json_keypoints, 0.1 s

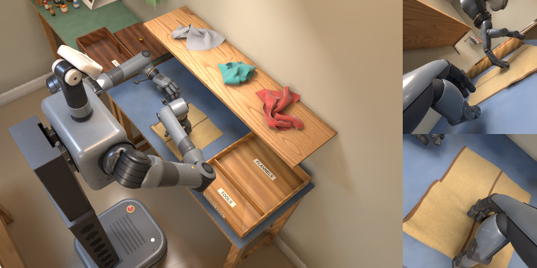R 437 57 884, -49 7 -87, 87 3 -49, 81, tips 16 -2 124, 28 95 125, 6 97 124, -17 95 121. L 552 239 885, 14 -61 -78, -18 76 -63, 26, tips 17 -26 123, 25 -68 125, 6 -68 124, -14 -68 121. Base. Camera -111 -728 2259, 39 42 -82, 78 -62 5
{"right": {"points": [496.3, 48.7, 987.9, 393.2, 55.6, 908.6, 481.2, 58.8, 859.0], "thumb": [16.4, -1.8, 123.7], "index": [28.0, 94.9, 124.6], "middle": [5.6, 96.6, 124.3], "ring": [-16.9, 94.8, 120.8]}, "left": {"points": [535.3, 312.4, 978.3, 548.2, 256.7, 870.4, 556.3, 221.7, 899.2], "thumb": [16.7, -25.6, 123.3], "index": [25.4, -68.2, 124.8], "middle": [5.6, -67.9, 124.2], "ring": [-14.4, -67.8, 121.2]}, "base": [0.0, 0.0, 0.000]}

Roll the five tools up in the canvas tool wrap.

{"right": {"points": [486.5, 49.2, 986.4, 383.7, 56.2, 907.4, 470.0, 59.2, 857.9], "thumb": [16.6, -1.7, 123.7], "index": [27.8, 94.4, 124.8], "middle": [5.6, 94.3, 124.3], "ring": [-17.4, 95.2, 120.9]}, "left": {"points": [534.9, 312.4, 978.6, 547.9, 256.7, 870.6, 556.1, 221.6, 899.5], "thumb": [16.6, -25.7, 123.3], "index": [25.9, -68.4, 124.3], "middle": [5.6, -67.9, 124.3], "ring": [-14.0, -68.0, 121.2]}}
